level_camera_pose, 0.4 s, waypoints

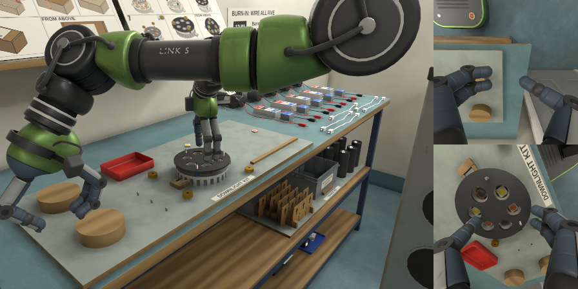R -29 328 782, 0 100 0, 34 0 -94, 79, tips 0 -49 145, 12 47 146, -12 48 146. L -228 293 416, 0 100 0, -71 0 -70, 38, tips 0 28 130, 12 -27 130, -12 -27 131. Base. Camera 425, 0 38 93, 100 0 0
R493582446500600500534500406079t500500500i500500500m500500500 L443573354500600500429500430038t500500500i500500500m500500500 B500500500

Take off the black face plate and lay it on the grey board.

R493584445500600500534500406080i500501500
